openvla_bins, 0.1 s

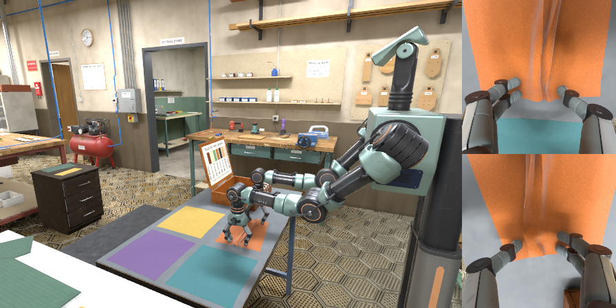R 126 338 1302, -4 98 19, -90 -12 41, 54, tips 0 -35 145, 12 36 147, -12 34 146. L 30 382 1124, 2 95 31, 90 12 -41, 57, tips 0 38 146, 12 -37 146, -12 -35 147. Base. Camera 1458, 0 -97 -24

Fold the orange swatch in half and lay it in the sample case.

128 128 128 128 128 128 136 128 126 128 128 129 128 128 130 128 128 128 128 128 128 128 128 128 130 127 128 128 128 128 127 128 128 128 128
